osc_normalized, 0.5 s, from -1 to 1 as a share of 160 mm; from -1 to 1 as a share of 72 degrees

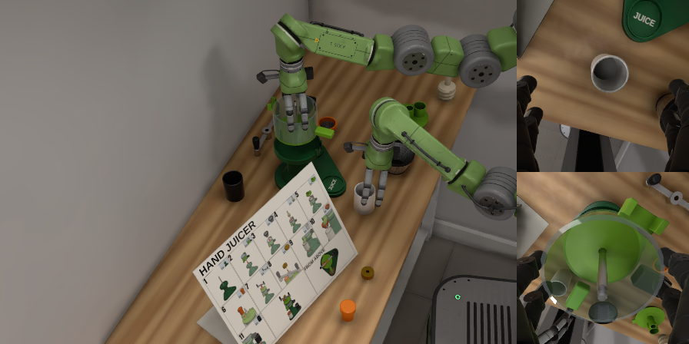R 673 -76 272, -1 0 -100, 29 -96 0, 108, tips 19 -63 147, 18 61 148, -18 62 147, -18 -63 147. L 456 29 145, 13 -9 -99, 8 -99 10, 126, tips 18 74 147, 18 -74 147, -18 -74 147, -18 74 147. Base. Camera 402 1303 1572, 18 -65 -74, -98 -19 -8

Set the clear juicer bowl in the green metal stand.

[-0.005, 0.002, -0.324, 0.000, 0.000, 0.000, -0.49, 0.000, 0.000, 0.000, 0.000, 0.000, 0.000, 0.000, 0.000, 0.000, 0.000, 0.000, 0.000, 0.000, 0.000, 0.000, 0.000, 0.000, 0.000, -1.00, 0.000, 0.000, 0.000, 0.000, 0.000, 0.000, 0.000, 0.000, 0.000, 0.000, 0.000, 0.000, 0.000, 0.000, 0.000]
